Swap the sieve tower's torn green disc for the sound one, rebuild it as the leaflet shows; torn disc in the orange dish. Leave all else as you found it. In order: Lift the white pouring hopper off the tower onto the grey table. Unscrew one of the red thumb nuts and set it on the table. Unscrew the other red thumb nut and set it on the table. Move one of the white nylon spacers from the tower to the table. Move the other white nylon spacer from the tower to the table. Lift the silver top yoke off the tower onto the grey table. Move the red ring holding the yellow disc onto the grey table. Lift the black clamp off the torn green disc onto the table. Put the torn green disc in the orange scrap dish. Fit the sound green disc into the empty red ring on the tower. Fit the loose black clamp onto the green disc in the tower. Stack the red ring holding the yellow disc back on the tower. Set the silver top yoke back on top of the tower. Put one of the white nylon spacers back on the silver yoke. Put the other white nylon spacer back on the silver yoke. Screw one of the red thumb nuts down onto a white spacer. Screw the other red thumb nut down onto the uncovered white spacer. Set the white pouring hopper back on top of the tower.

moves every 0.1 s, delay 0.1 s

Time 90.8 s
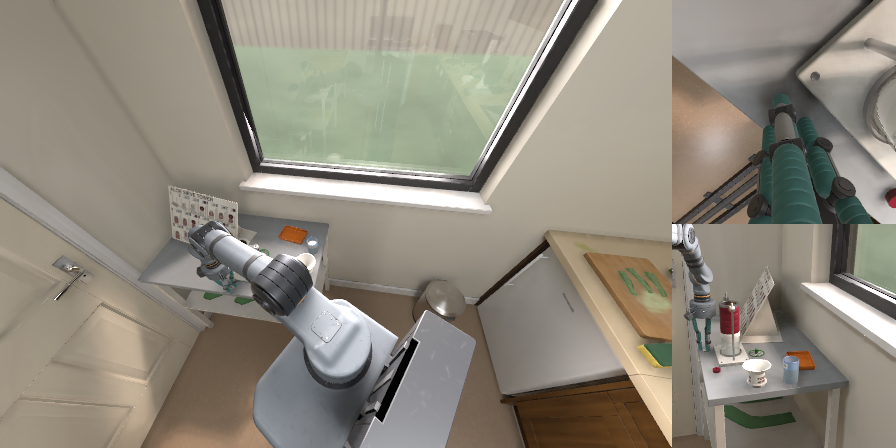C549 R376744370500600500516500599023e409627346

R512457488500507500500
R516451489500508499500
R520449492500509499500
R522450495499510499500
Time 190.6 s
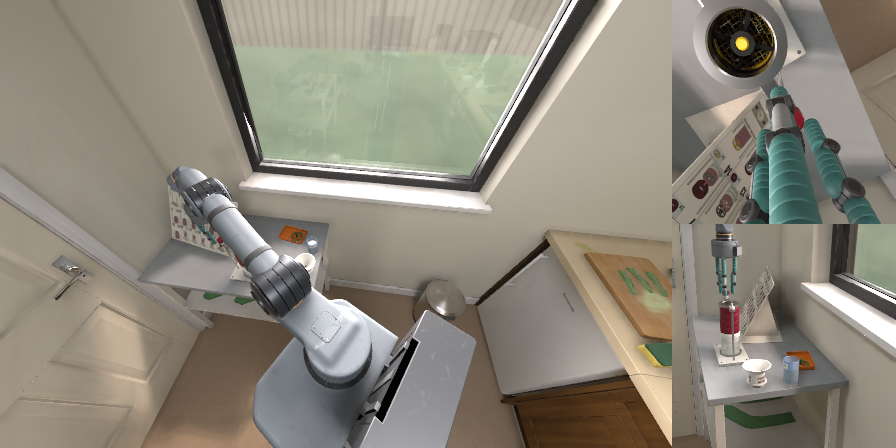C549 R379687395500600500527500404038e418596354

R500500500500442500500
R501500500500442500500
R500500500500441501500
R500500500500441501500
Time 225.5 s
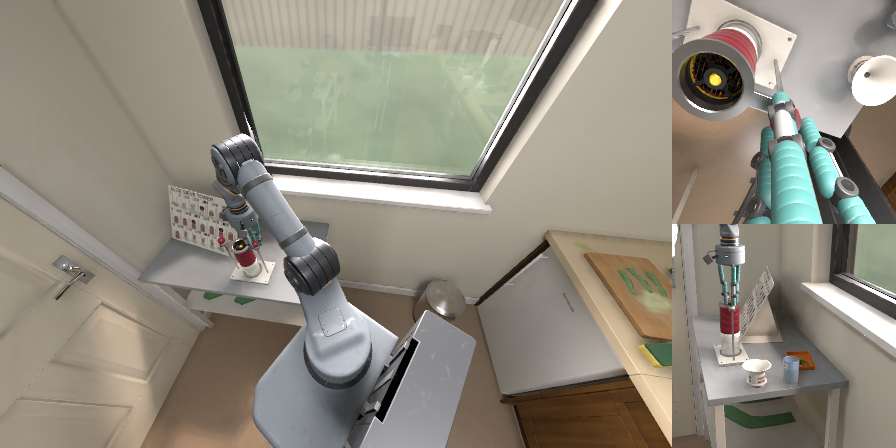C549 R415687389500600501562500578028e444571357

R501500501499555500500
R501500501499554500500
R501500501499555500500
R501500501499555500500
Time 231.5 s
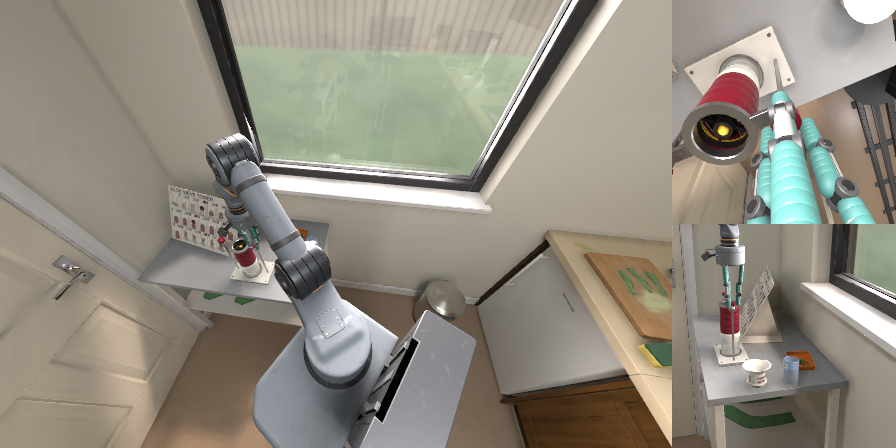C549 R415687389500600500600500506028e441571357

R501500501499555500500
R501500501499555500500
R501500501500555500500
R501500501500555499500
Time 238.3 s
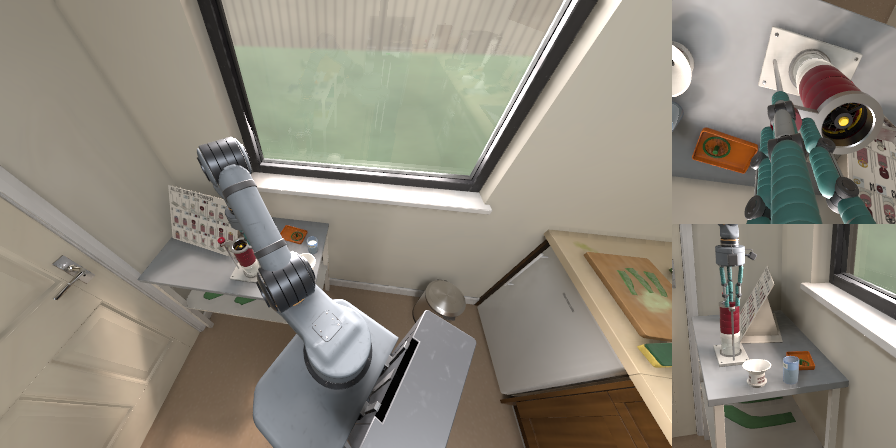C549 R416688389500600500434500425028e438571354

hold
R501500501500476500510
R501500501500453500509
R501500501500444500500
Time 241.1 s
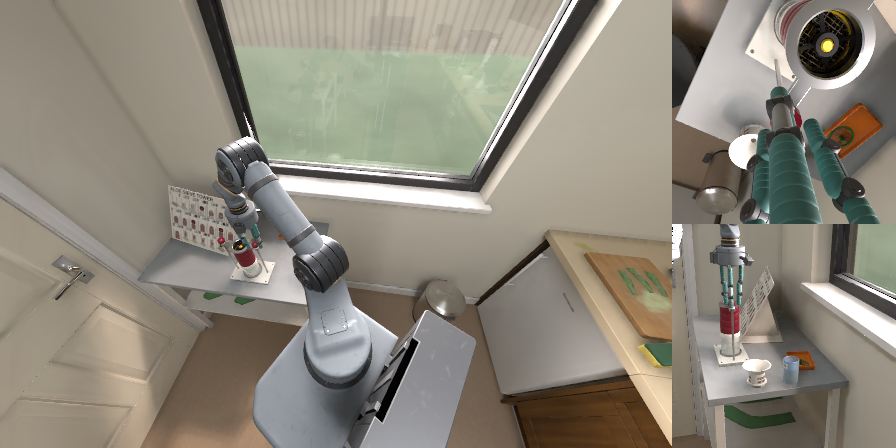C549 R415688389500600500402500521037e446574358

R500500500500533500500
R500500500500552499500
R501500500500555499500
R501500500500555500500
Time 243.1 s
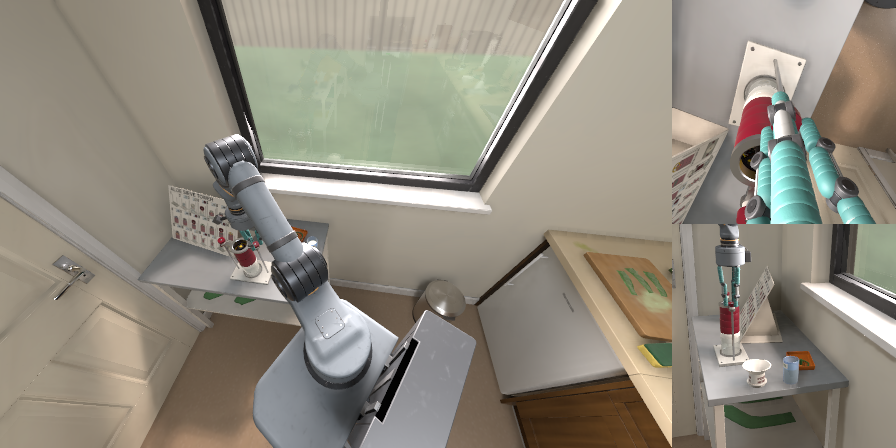C549 R415688389500600500572500431028e440571357

R501500501500556500500
R501500501500556500500
R501500501499555500500
R501500501499555500500
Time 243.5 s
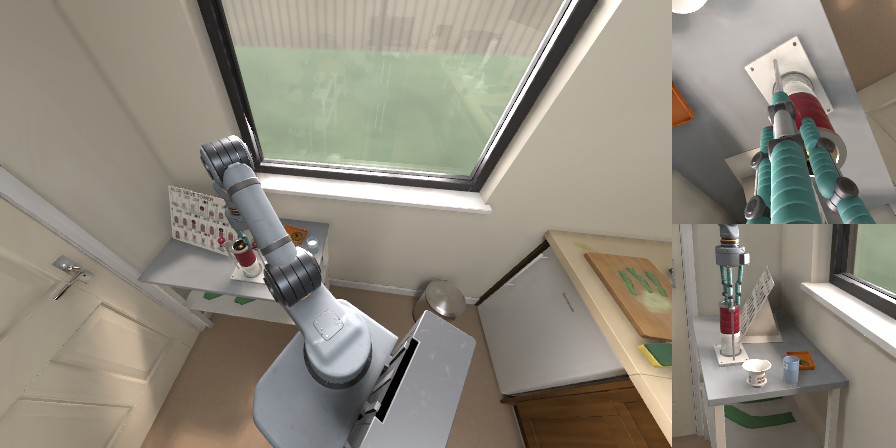C549 R415688389500600500497500400028e439571356

R501500501500551500500
R501500501500532500500
R501500501500511500500
hold
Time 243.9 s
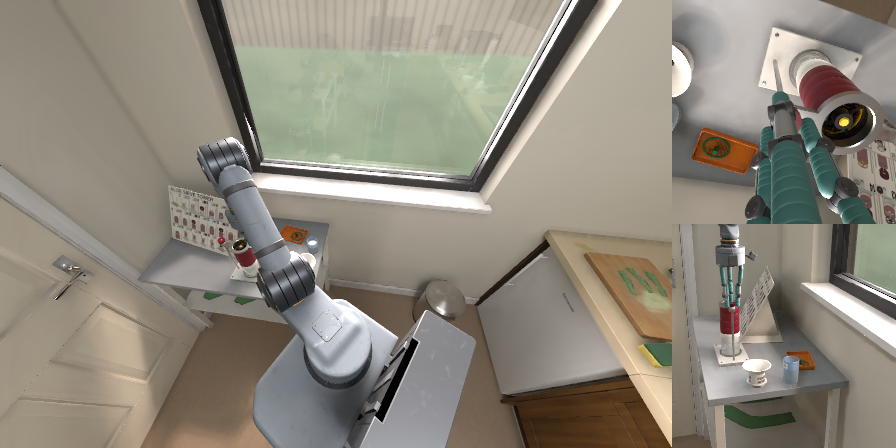C549 R416688389500600500433500426028e438571354

hold
R501500501500476500510
R501500501500452500509
R500500500500443500500
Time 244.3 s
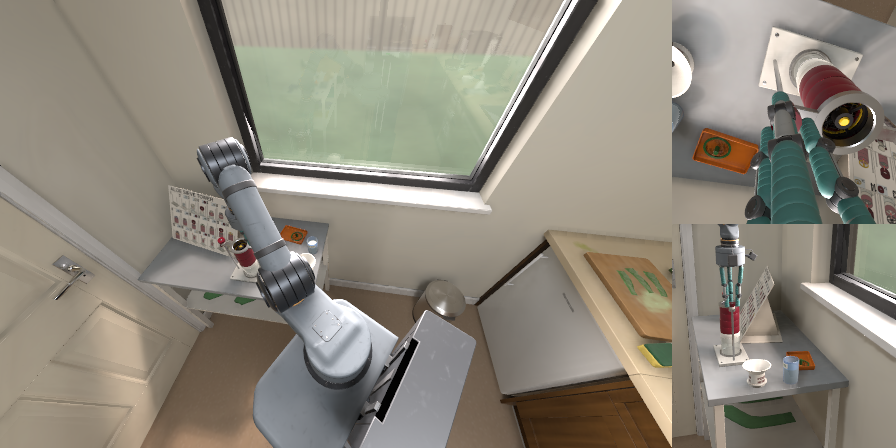C549 R416688389500600500452500412032e438571355

R499500498500444500500
R499500499500444500500
R499500500500444500500
R500500500500445501500
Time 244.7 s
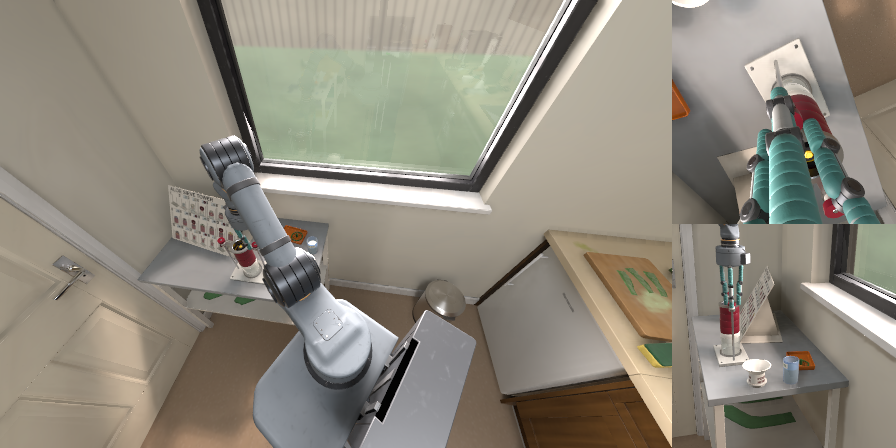C549 R416688389501600500535500406037e439571356

R500500500500444501500
R500500500500444500500e507501504
R500500500500444500500
R500500500499443500500
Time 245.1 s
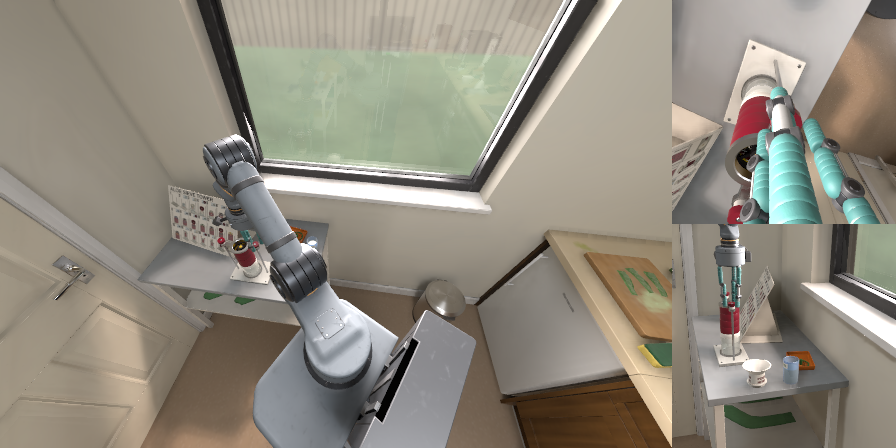C549 R415688389500600501589500454037e441571357

R499500500499445501500
R499500500500445501500
R500500500500444500500
R501500499500444500500
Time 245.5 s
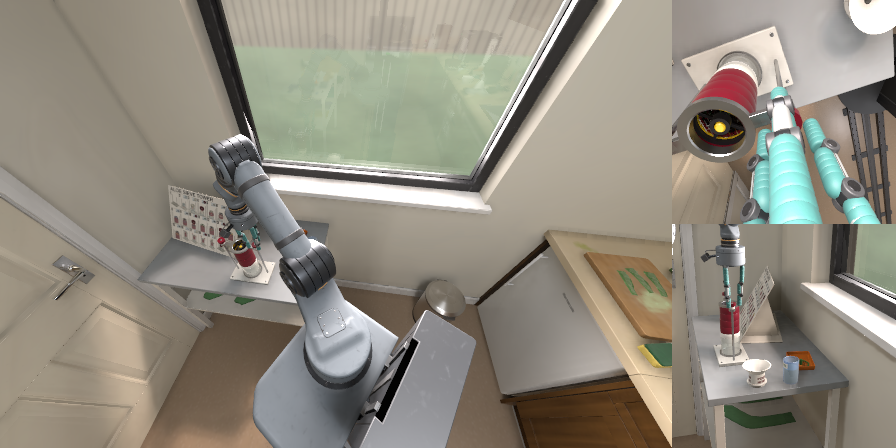C549 R415688389500600500593500537037e443572358

R500500500500452500485
R500500500500492500500
R500500500500533500500
R499500500500553500500
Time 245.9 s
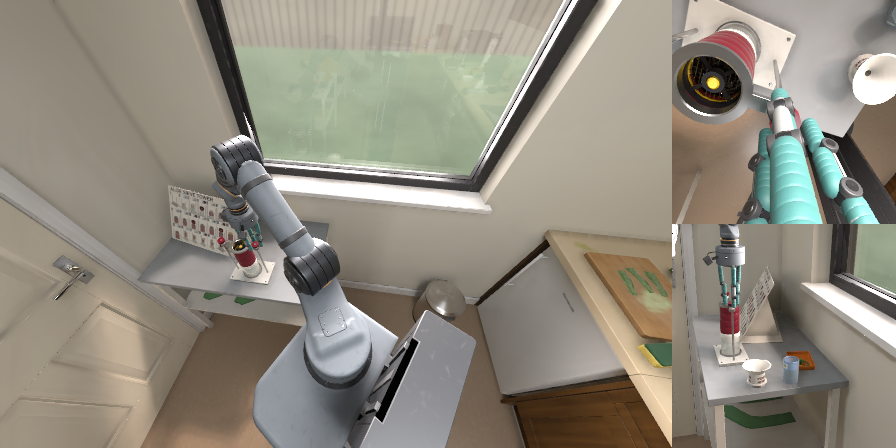C549 R415688388500600500566500575029e443572358

R500500500500557500500
R501500500500556500500
R501500500500555500500
R501500500500556500490
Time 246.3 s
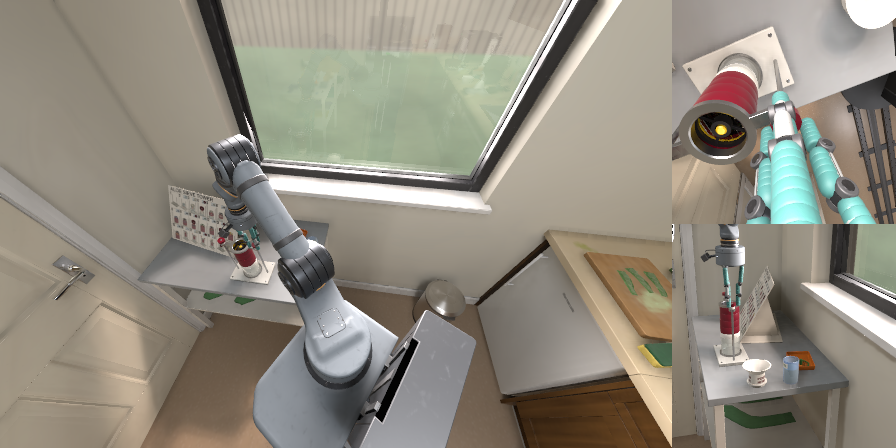C549 R415688388500600500600500501028e441571357

R501500500500557500500
R501500501500557500500
R501500501500557500500
R501500501499557500500
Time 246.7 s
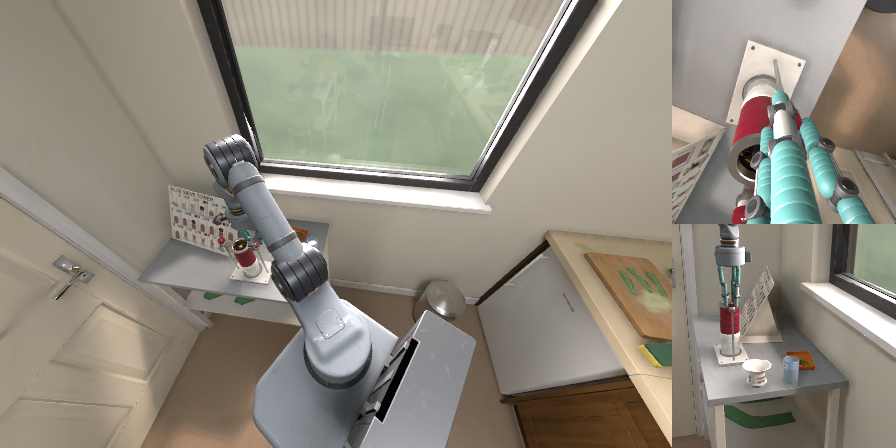C549 R415688389500600500574500433028e440571357

R501500501499557500500
R501500501500557500500
R501500501500558500500
R501500501499558500500
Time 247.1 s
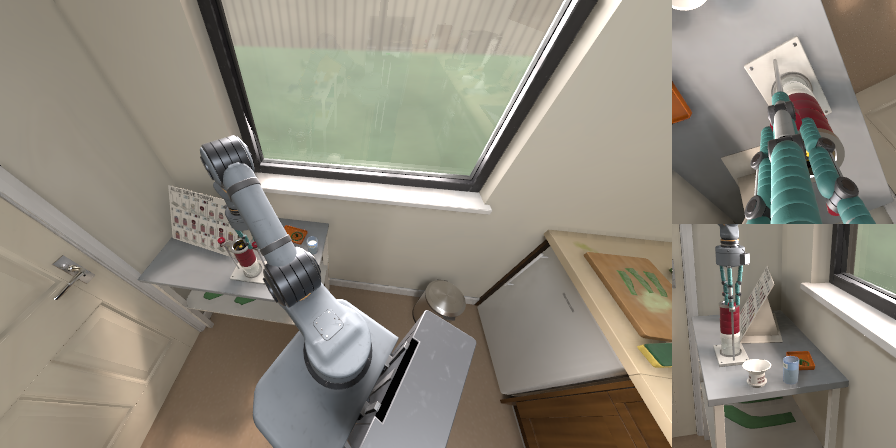C549 R415688389500600500500500400028e439571356

R501500501499554500500
R501500501499535500500
hold
hold
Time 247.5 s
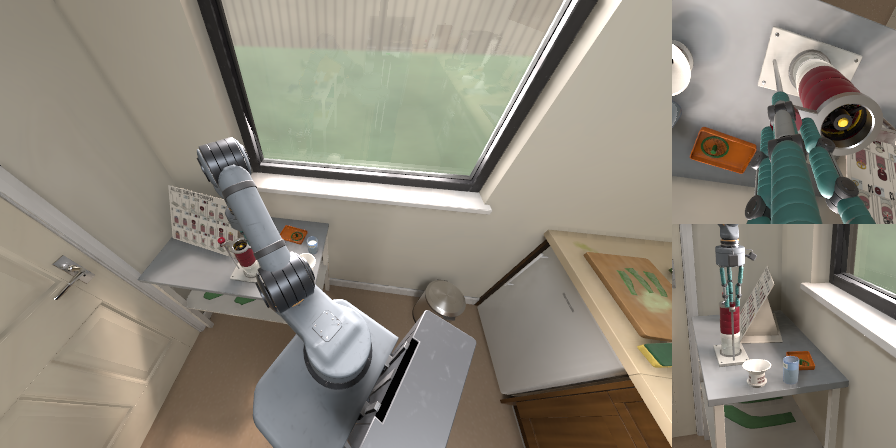C549 R415688389500600500435500424028e438571354

hold
R501500501500502500510
R501500501500502500507
hold
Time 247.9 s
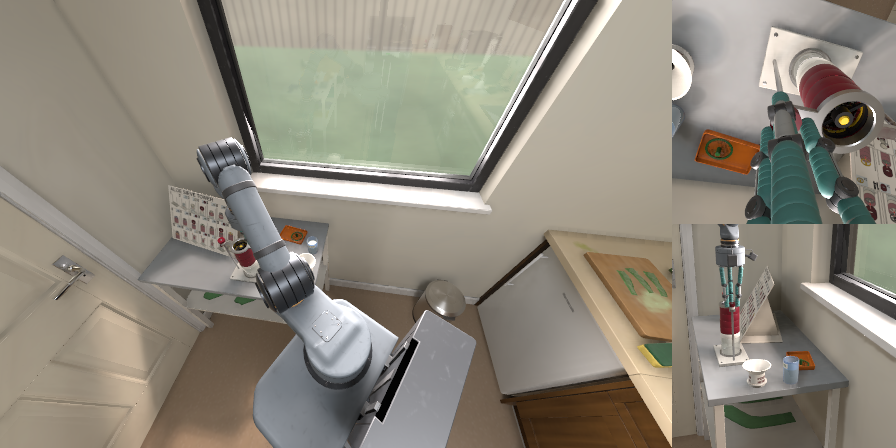C549 R415688389500600500434500425029e438571354

hold
R500495500500500500503
R499486499
R503482499500493499540
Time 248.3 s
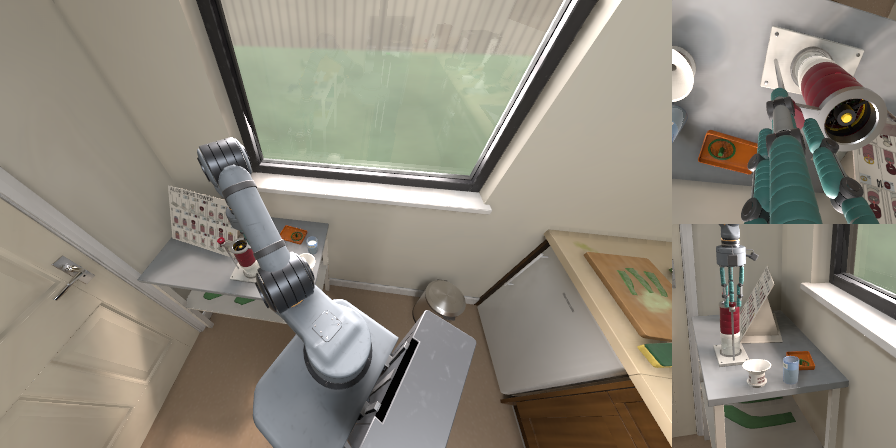C549 R416687389499600500433500426037e438569353

R509485500500480499540
R516490502499469500540e517490504
R522494503499462500540
R526499504500458500540
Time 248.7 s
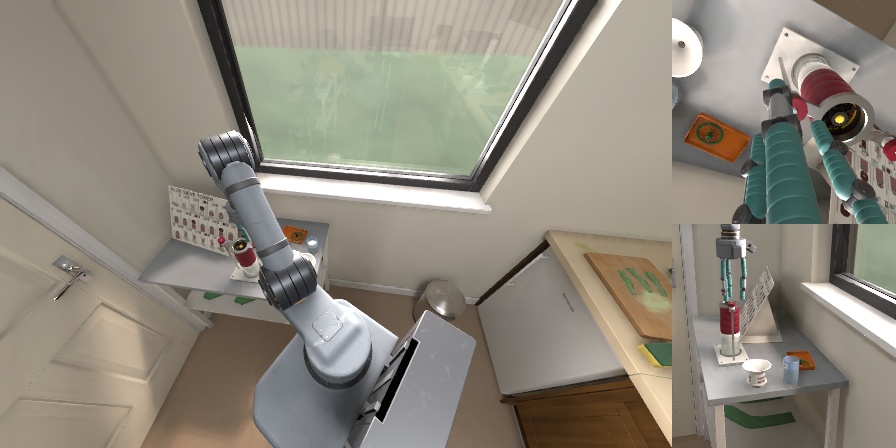C549 R419681389500600500455500411057e443566353

R525505503500457501540
R523510502500457500540
R522514502500457500535
R520517503500458500500
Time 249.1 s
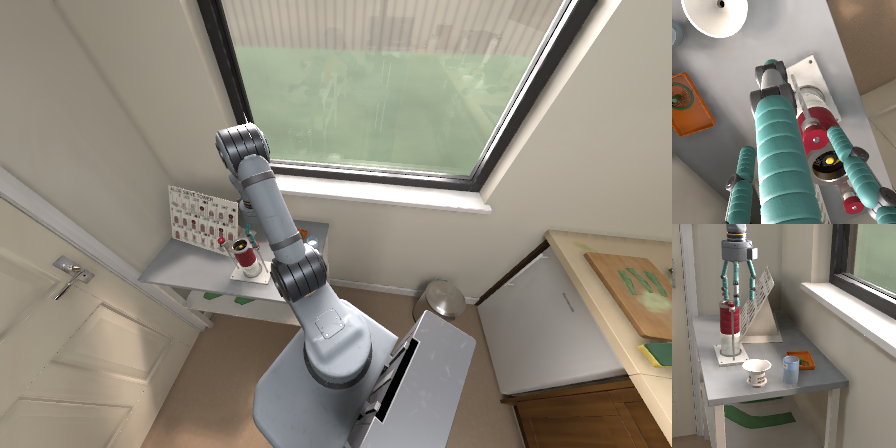C549 R430683390500600500518500402092e450564356

R519519503500457500500
R518520502500456500500
R516520502500457500500
R516520501500457500500
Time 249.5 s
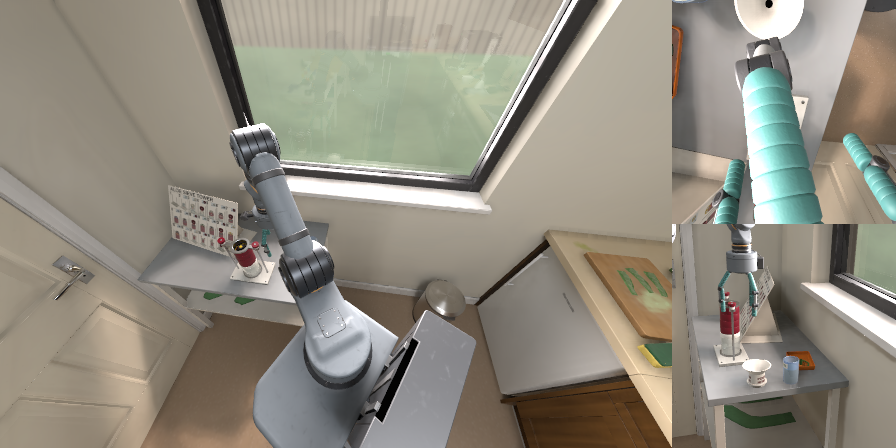C549 R439691391500600500574500433118e454567362

R516520502500458500500
R516521502500458500500
R515521502500458500500
R515521502500457500500
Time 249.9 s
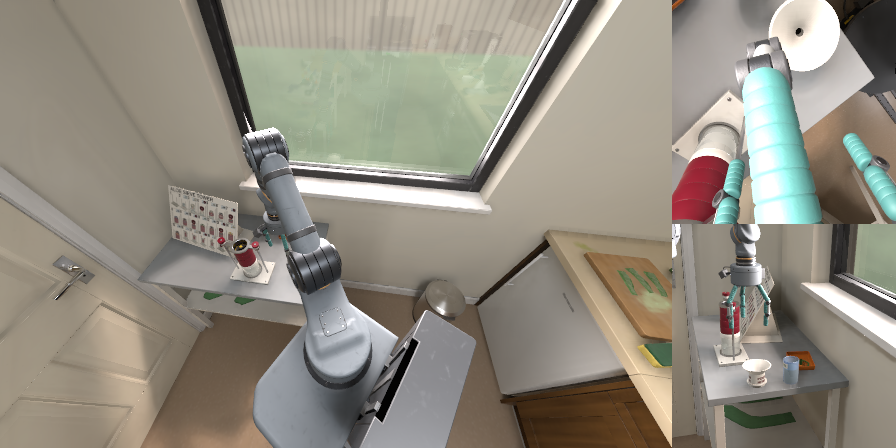C549 R446700392500600500600500493118e457573368

R516521502500457500500
R516521502500458500500
R516521502500458500500
R516520502500457500500
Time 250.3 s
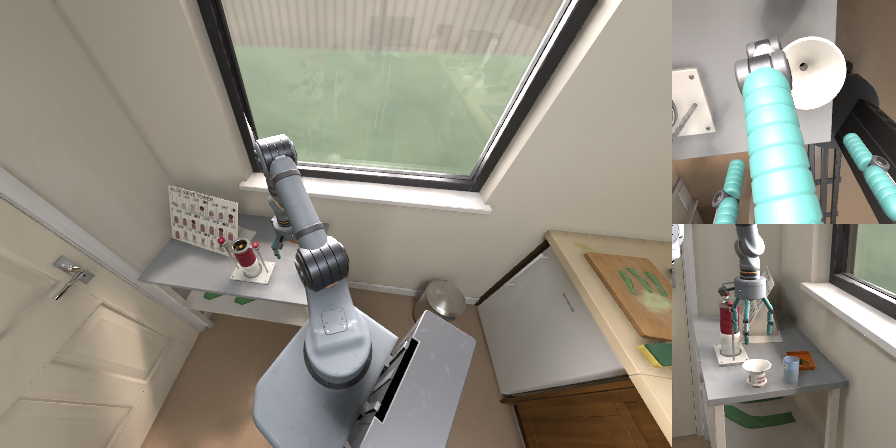C549 R453709392500600500583500555118e461580374

R517520501500456500500
R516517501500462501500
R513513502500469501500
R509508502500479500500
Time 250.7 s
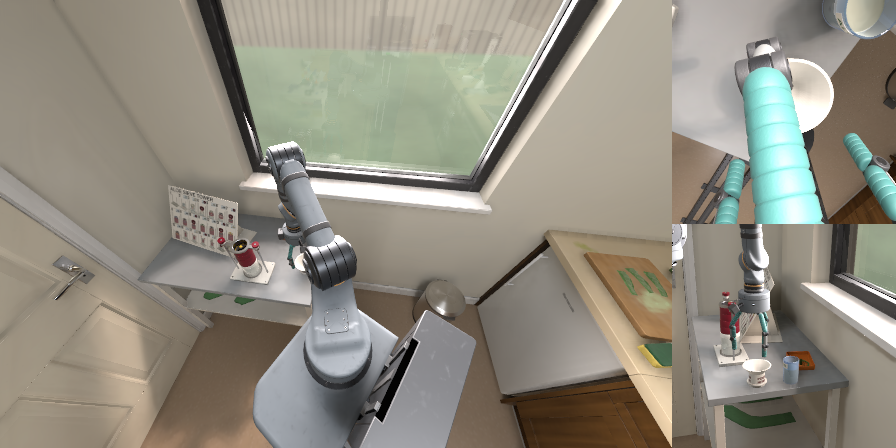C549 R460718393500600500535500594118e465587379

R504504500500490500500
hold
hold
hold
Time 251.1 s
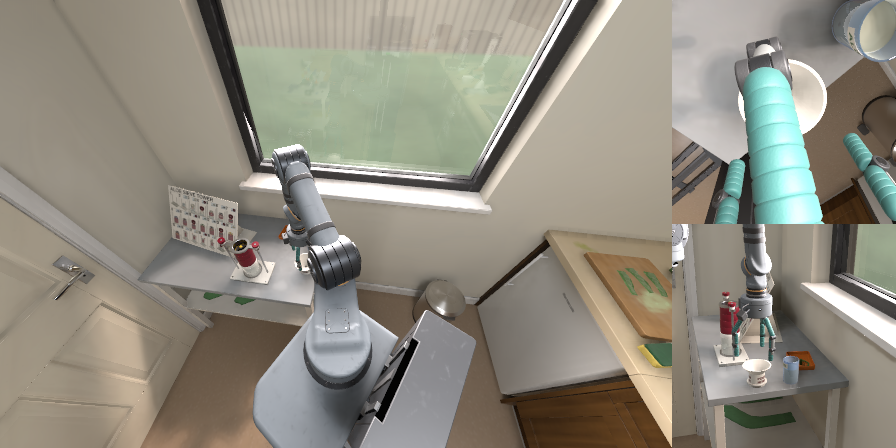C549 R462720393500600500515500599118e467589380

R500515500
R499530501
R499528501
R500518501501500500476
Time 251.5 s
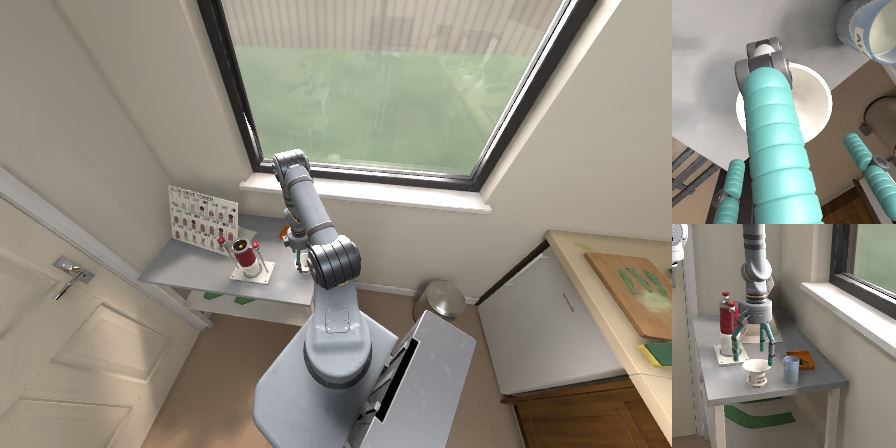C549 R462727393500600499516501599118e466595382

R501512500
R500508499
hold
R500501500
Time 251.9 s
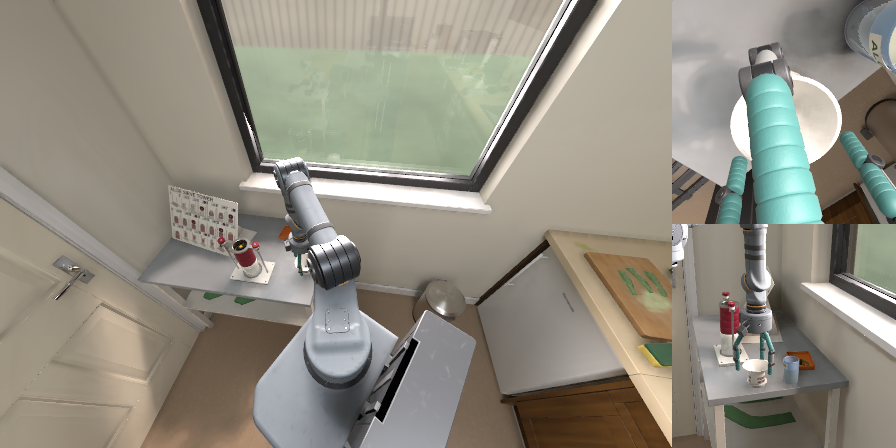C549 R462733393500600500516500599108e465601384

hold
R500500500500500500497
R500500500
hold
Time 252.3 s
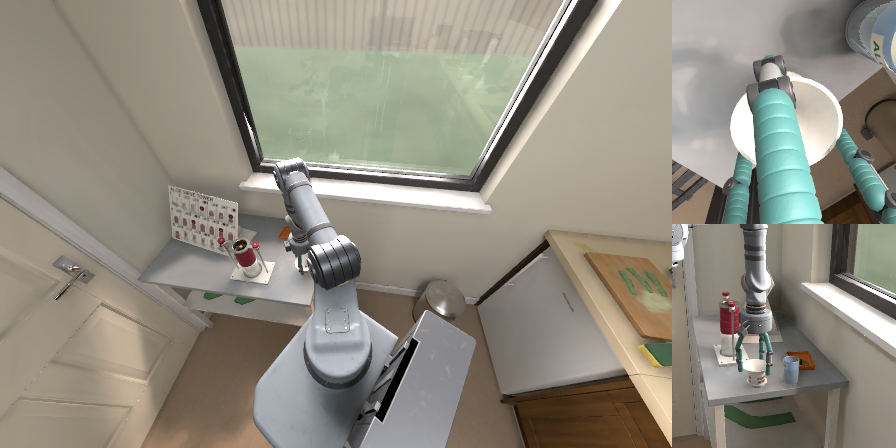C549 R462733393500600500516500599095e465601384

hold
R500492500
R499484500
R495475499
R489468499
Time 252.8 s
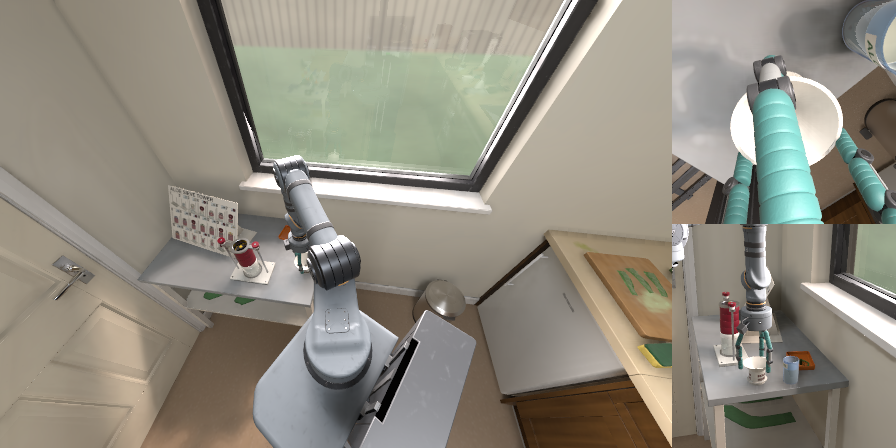C549 R462730393500600500516500599095e466598383

R484461499
R481456499
R480453499e498464476
R478453499
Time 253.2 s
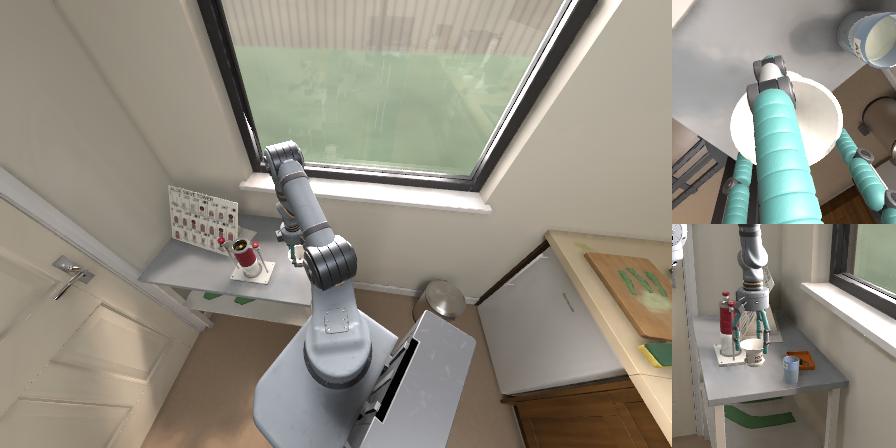C549 R454711393500600501516499599095e463579373

R478454499
R476455499499500500500
R474456499
R472457499
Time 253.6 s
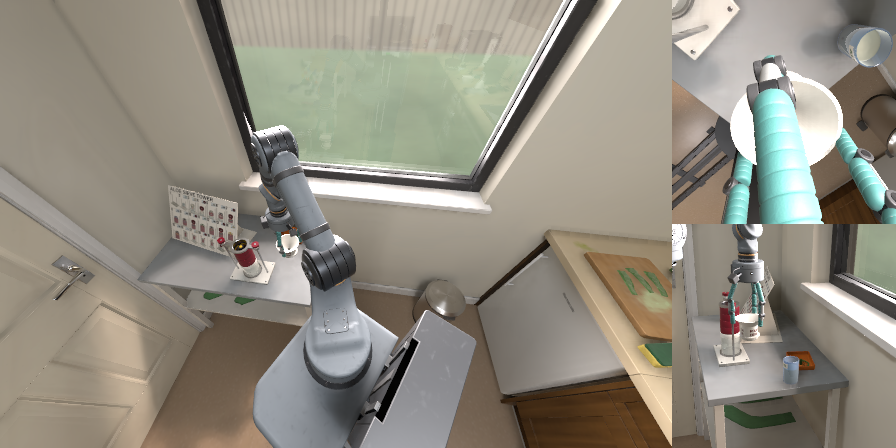C549 R446693393500600501516499599095e462569365

R470457499
R468460499
R463464499
R459469499
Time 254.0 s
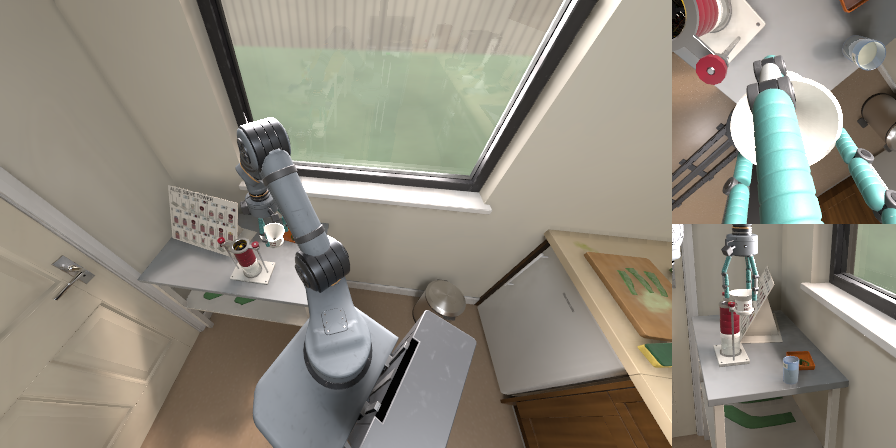C549 R433674393500600500516500599095e460561356

R454479499
R451490498
R450504498
R452515499
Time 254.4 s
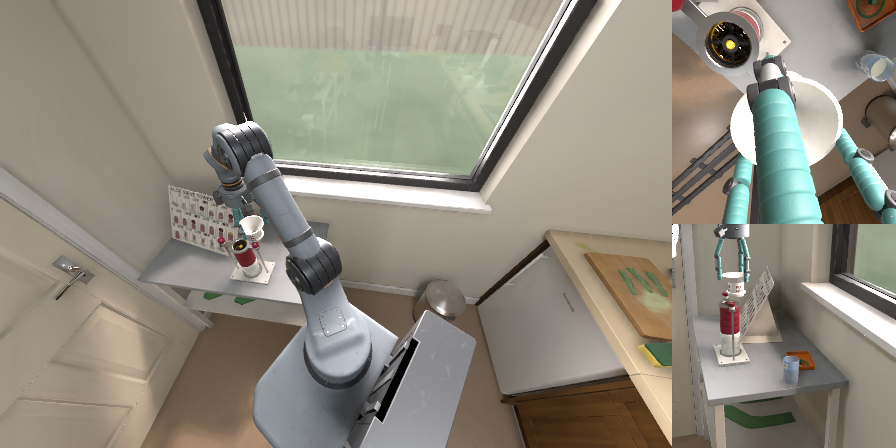C549 R415664392500600500516500599095e449564353

R462520499
R473520500
R486517500
R496513500
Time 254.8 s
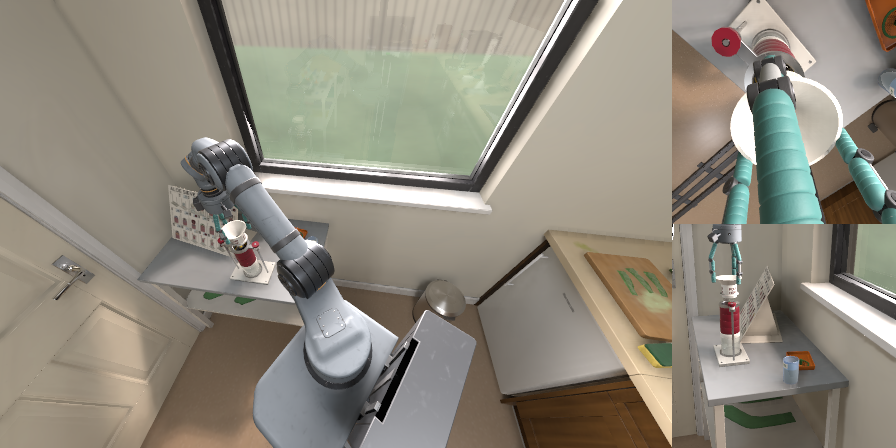C549 R398672392501600500516500599095e437574355

R500507501
R501503500
hold
R500500500
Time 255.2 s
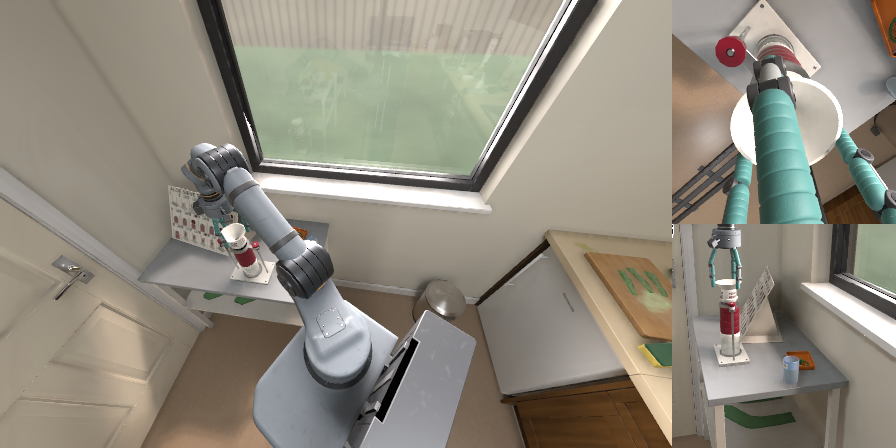C549 R397676392500600500516500599095e435575355

R500501500
R500506500
R500511500
R500511500
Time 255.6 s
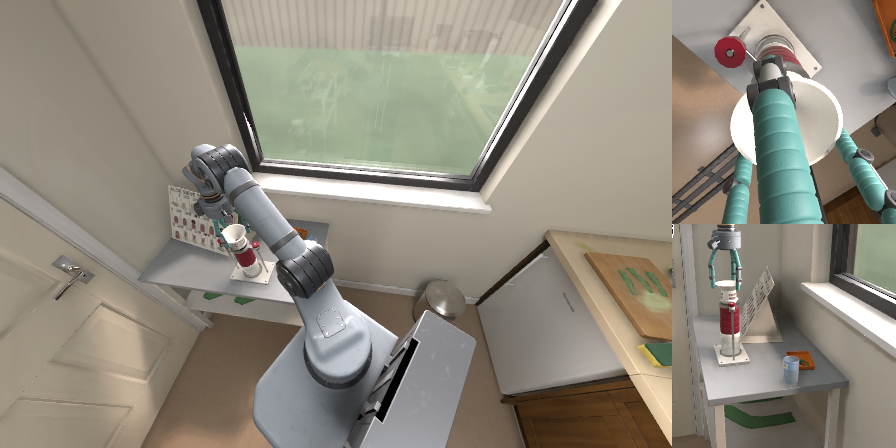C549 R397678392500600500516500599095e434577356

R500507500
R500504500
R500503500
hold
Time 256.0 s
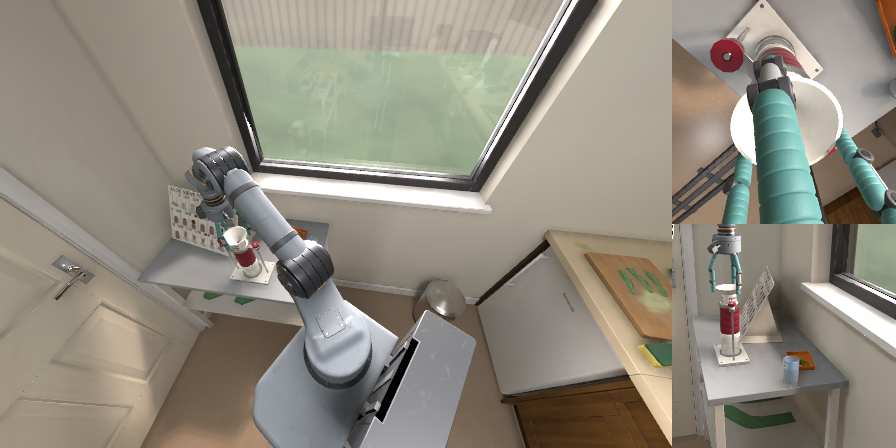C549 R397681392500600500516500599095e434578356

hold
R500501500500500500506
hold
hold
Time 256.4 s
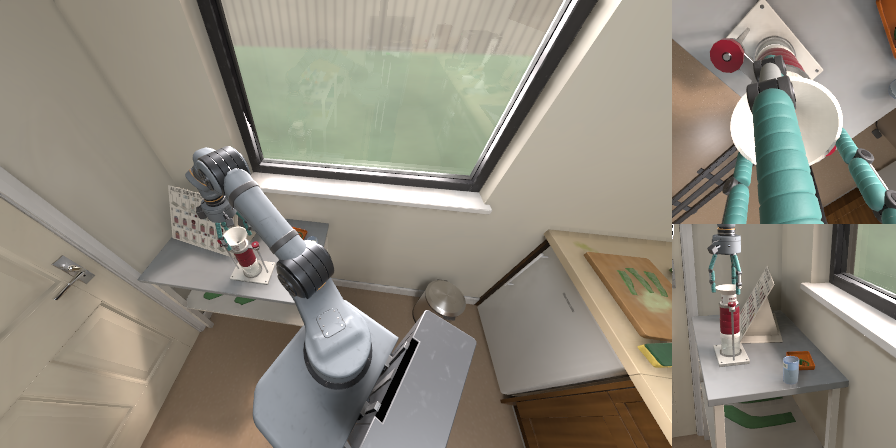C549 R397681392500600500516500599097e434578356

hold
R500498500500500500511
R500493500
R500486500
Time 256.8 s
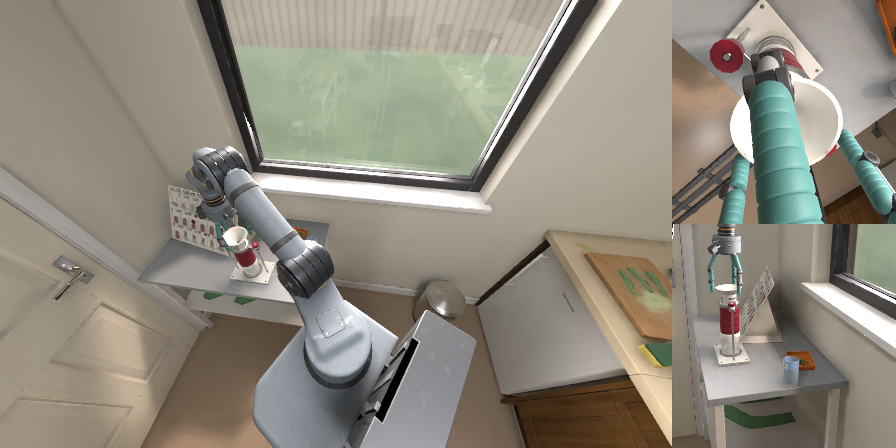C549 R397680392500600500516500599111e434577356

R500481500
R501478498500500500516
R507478491
R515480482
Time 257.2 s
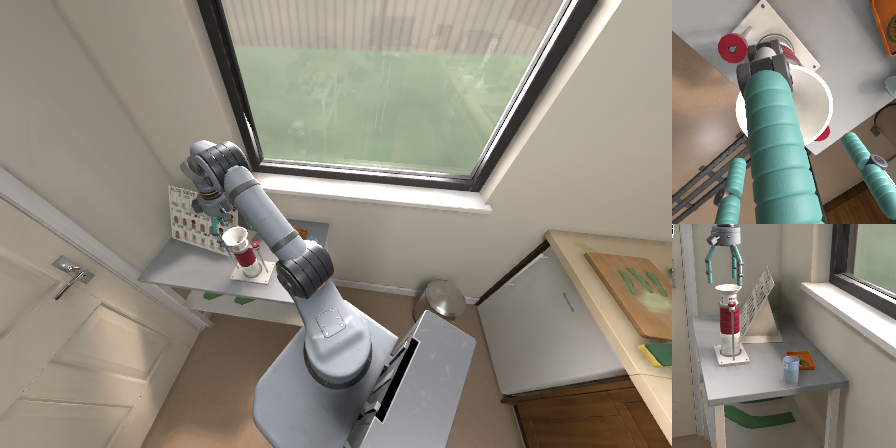C549 R397672391500600500516500599119e436574354

R522482473
R527482467
R529486464499500499500
R529491464
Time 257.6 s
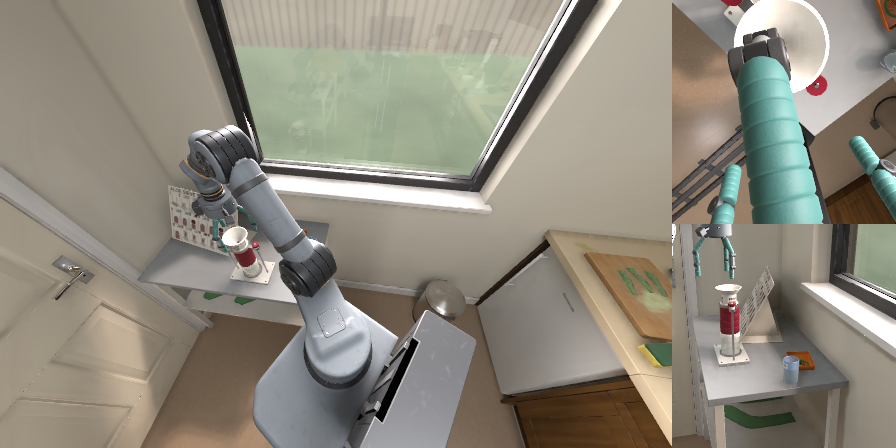C549 R408663377499600501516499599128e447558344

R525496469
R519498476
R510500487
R503501496
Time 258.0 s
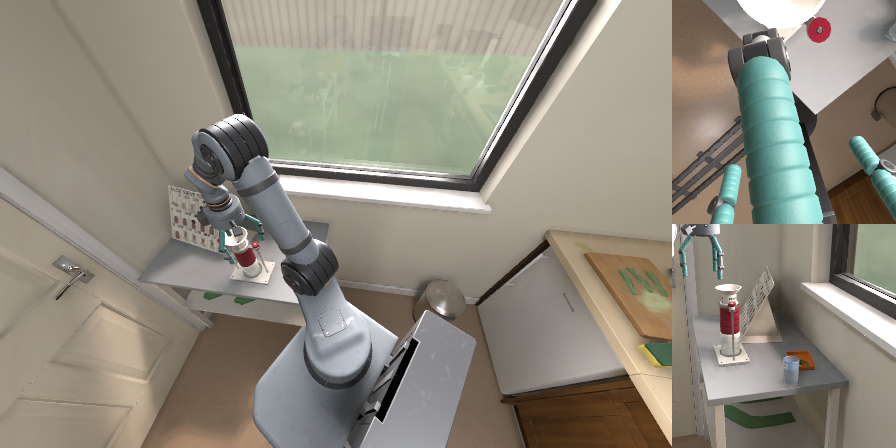C549 R416662367499600501516499599128e454553338

hold
hold
hold
hold
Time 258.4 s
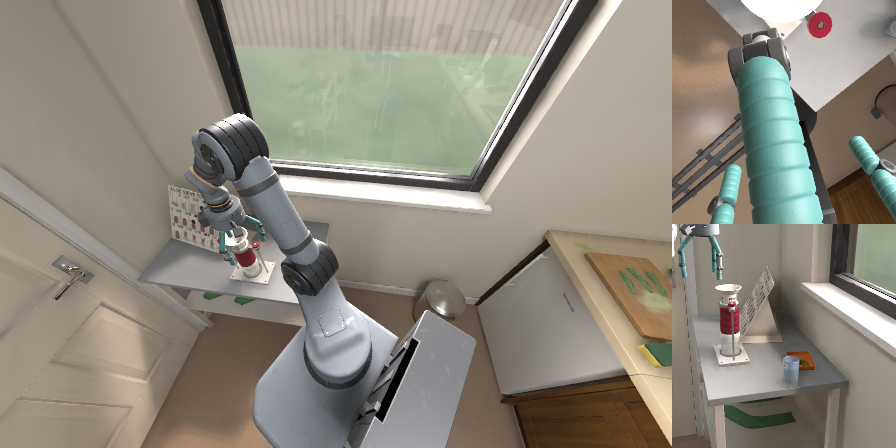C549 R417662366500600500516500599128e454553337

hold
hold
hold
hold
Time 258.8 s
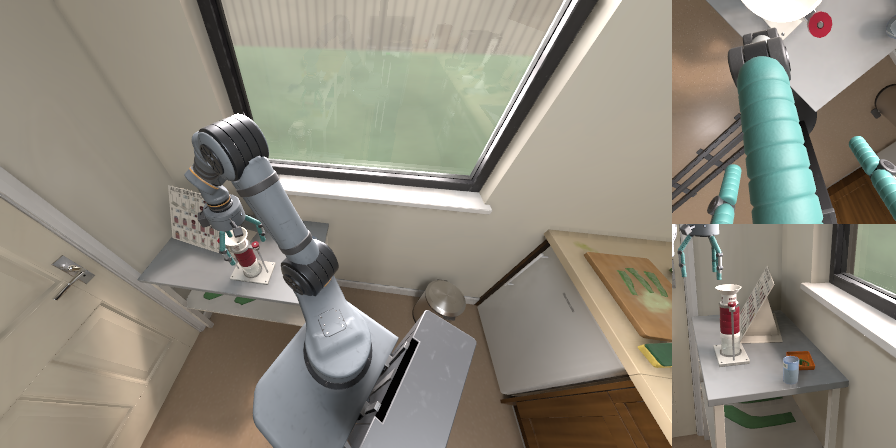C549 R417662366500600500516500599128e454553337

hold
hold
hold
hold
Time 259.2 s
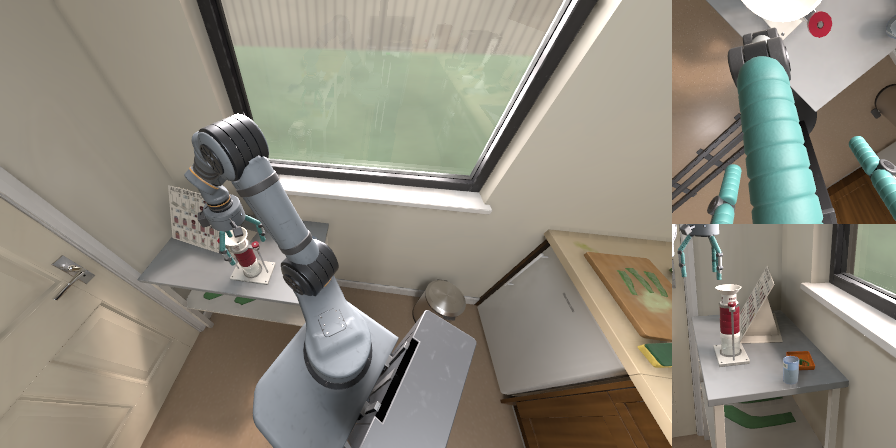C549 R417662366500600500516500599128e454553337

done
